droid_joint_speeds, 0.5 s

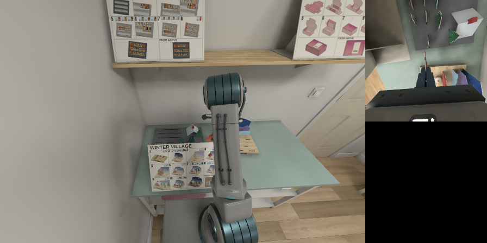R joints -9 34 -26 107 23 43 63, 541 -93 183, 0 2 -100, 100 -6 0, 1. Torso joints 593. Base. Head -3 43. Camera 6 146 810, 73 -4 -68, -5 -100 0

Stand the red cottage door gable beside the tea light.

[0.46, 0.29, 0.05, -0.35, 0.07, 0.07, -0.35, 1.00, 0.000, 0.000, 0.000, 0.000, 0.00, 0.00]
